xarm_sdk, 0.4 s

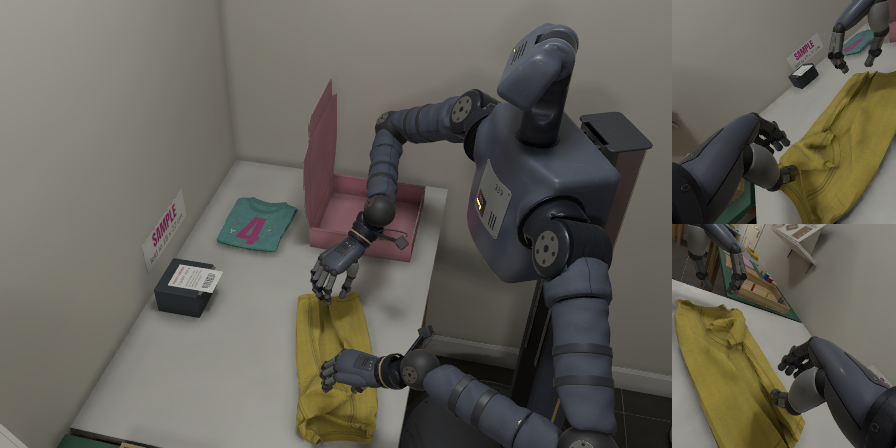R 417 -100 111, 21 18 -96, 85 45 27, 30, tips 15 24 124, 21 69 126, 4 69 125, -12 70 122, -28 72 109. L 444 146 113, 21 -23 -95, -76 57 -31, 30, tips 15 -24 124, 21 -69 125, 4 -70 125, -13 -70 121, -28 -72 110. Base. Camera 639 1026 1264, -15 -76 -63, -98 19 0
right.set_servo_cartesian([417.4, -100.4, 110.6, 164.3, -3.2, 118.5])
right.set_gripper_position(265)
right.move_thumb(15.4, 24.2, 124.1)
right.move_index(20.6, 69.2, 125.7)
right.move_middle(4.3, 69.1, 125.2)
right.move_ring(-12.4, 69.7, 121.8)
right.move_little(-27.6, 71.6, 108.9)
left.set_servo_cartesian([444.2, 146.1, 113.3, -162.0, -3.0, -127.6])
left.set_gripper_position(268)
left.move_thumb(15.0, -24.2, 124.2)
left.move_index(21.1, -69.2, 125.1)
left.move_middle(4.3, -69.8, 125.1)
left.move_ring(-12.7, -69.7, 121.2)
left.move_little(-27.9, -72.3, 109.6)
base.move(0.0, 0.0, 0.0)

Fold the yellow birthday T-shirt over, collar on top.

right.set_servo_cartesian([408.7, -47.4, 114.3, 170.4, -5.0, 127.0])
right.set_gripper_position(263)
right.move_thumb(15.4, 23.8, 124.0)
right.move_index(20.5, 69.9, 125.3)
right.move_middle(4.3, 69.3, 124.8)
right.move_ring(-12.3, 69.9, 121.9)
right.move_little(-27.5, 71.4, 108.8)
left.set_servo_cartesian([473.7, 171.0, 114.4, -165.9, -4.6, -141.4])
left.set_gripper_position(270)
left.move_thumb(15.5, -23.6, 124.0)
left.move_index(21.2, -70.0, 125.2)
left.move_middle(4.4, -69.7, 125.1)
left.move_ring(-12.9, -69.0, 121.5)
left.move_little(-27.8, -72.3, 109.6)
base.move(-0.2, 0.0, 0.0)
